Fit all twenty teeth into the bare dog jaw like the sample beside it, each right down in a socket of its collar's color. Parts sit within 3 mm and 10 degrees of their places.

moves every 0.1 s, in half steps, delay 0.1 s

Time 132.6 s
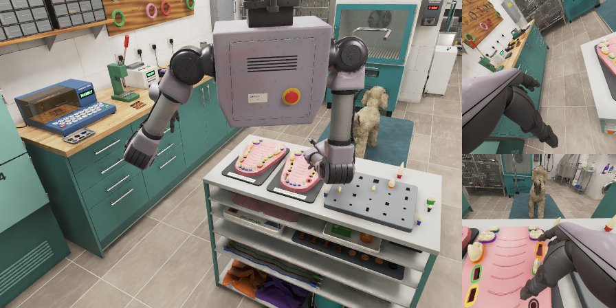C531 R594712568468587537582505557066t515492624i526604625m505543574r489540566l473538559e576645459 L427655579500600500500500400096t515512623i526395624m505394625r484394622l460398603e417632477

R526464513500526500500t499511500i499491500
R541456523498540501500t500511500i499491500
R551468527498548501500t500511500i499490500
R555484529498554501500t500511500i499490500
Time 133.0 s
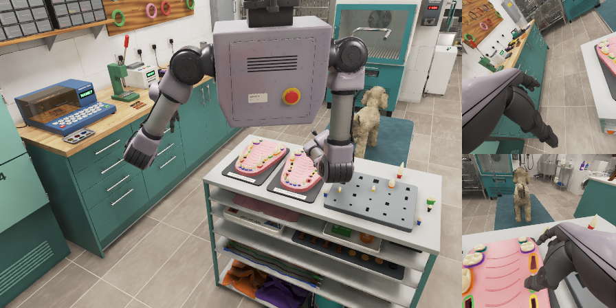C531 R602704571477587543593506537046t515506625i525591626m505543574r489540566l473538559e576646461 L427655579500600500500500400096t515512623i526395624m505394625r484394622l460398603e417632477

R556496531498556501500t500505500i499489500
R556498531498556501500t500503500i499490500
R556500531497554502500t500502500i499495500
R556500531497554502500t500501500i500496500
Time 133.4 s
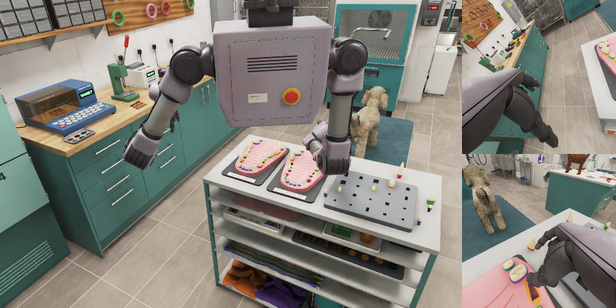C531 R615703578495588548600508496032t515514625i523578626m505543574r489540566l473538559e578647474 L427655579500600500500500400096t515512623i526395624m505394625r484394622l460398603e417632477

R556500531498554501500t500502500
R554500531498554501500t500500499i500498500
R549500527498548501500t500505499i499494499m500500499r500500499l500500499
R543500523500542503500t500502500i500500499m500500501r500500501l500499500
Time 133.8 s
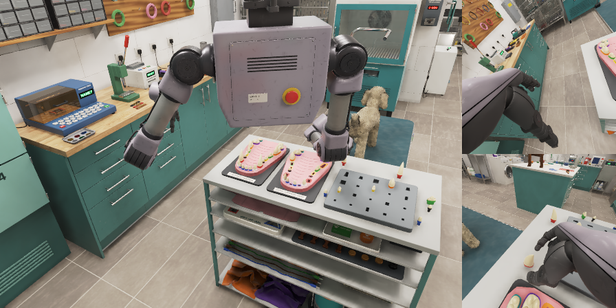C531 R627703585512588546590509457029t515515624i523575626m505543574r489540566l473538559e582646492 L427655579500600500500500400096t515512623i526395624m505394625r484394622l460398603e417632477

R528508515501528502500i500502500r500500501
R512512506500512500500l500500501
R503512500
hold
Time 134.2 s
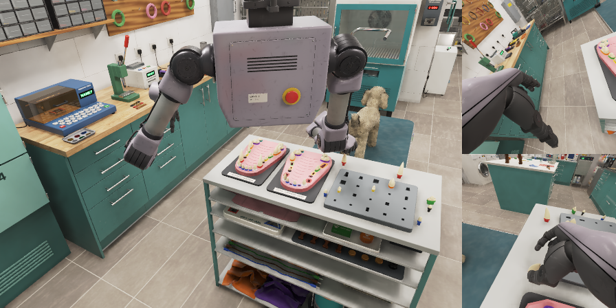C531 R633704587519588543581511442027t515517624i523576626m505543575r489540566l473537560e585643504 L427655579500600500500500400096t515512623i526395624m505394625r484394622l460398603e417632477

hold
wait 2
R500514500t500504500i500497500
R500530500t500505500i500495500
R500546500t500505500
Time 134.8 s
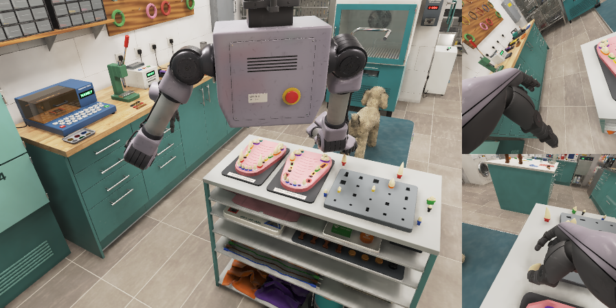C531 R633706587519588543581510442026t515518624i523575626m505543575r489540566l473538560e585643505 L427655579500600500500500400096t515512623i526395624m505394625r484394622l460398603e417632477

R500556500t500504500i500495500
R498556501498500501500t500504500i500495500
R497548500t500504500i500495500
R500534500500500500500t500504500i500495500
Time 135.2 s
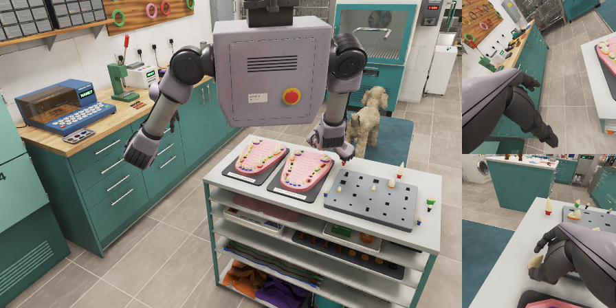C531 R633717587519588543581510442017t515524624i522569626m505543575r489540566l473538560e584641510 L427655579500600500500500400096t515512623i526395624m505394625r484394622l460398603e417632477

R502520499t500504500i500495500
R502510499t500504500i500495500
Rt500505500i500495500
Rt500503499i500497499
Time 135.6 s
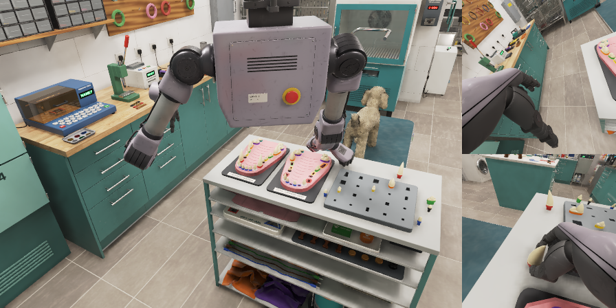C531 R633722587519588543581510442010t515528625i522563626m505543575r489540566l473538560e584639513 L427655579500600500500500400096t515512623i526395624m505394625r484394622l460398603e417632477

R500498500t501509498i499491497m500500498r500500498l500500498
R500484500t502515495i499485494m500500497r500500497
R498464501500498500500t502517495i499484494m500500497r500500497l500500497
R490440497500488500500t503518495i499483494m500500497r500500497
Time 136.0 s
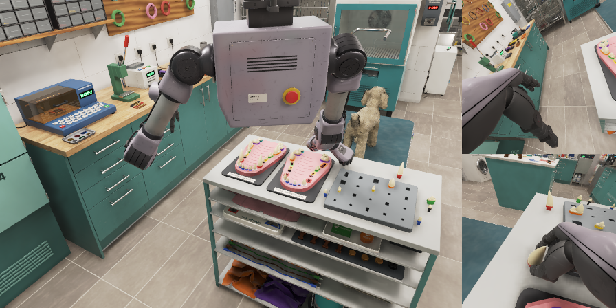C531 R633721587519588543581510442008t514529624i522561625m505543573r489540565l473538558e584640512 L427655579500600500500500400096t515512623i526395624m505394625r484394622l460398603e417632477

R479424491500476500500t503517495m500500497r500500497l500500498
R464434484500458500500m500500497r500500497l500500498
R453450482500444500500m500500497r500500497l500500498
R446474479500436500500
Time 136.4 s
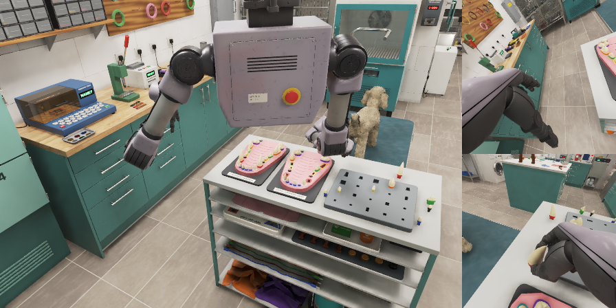C531 R628707586511588545590511458007t513530624i522561626m505543569r489540561l473538556e583645497 L427655579500600500500500400096t515512623i526395624m505394625r484394622l460398603e417632477

R444492481500434500500t505517495m500500497r500501497l500501498
R444500481502434499500
R446500482503434500500m500500497l500501498
R446500482501434502500m500501498r500501499l500501498
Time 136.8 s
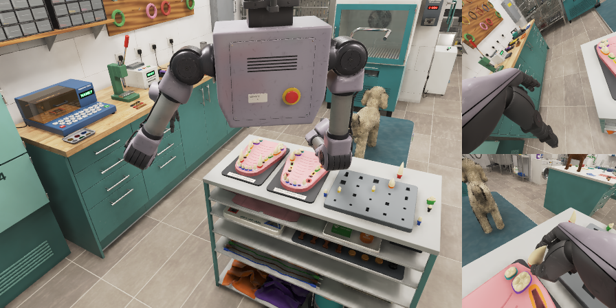C531 R616704581489589545599510505007t514530624i522561626m505543566r488541557l473538553e582647479 L427655579500600500500500400096t515512623i526395624m505394625r484394622l460398603e417632477

R446500482500434500500
R445502485501436502500
R445502485500436503500m500501499r500501499l500501499
R448500485498436501500
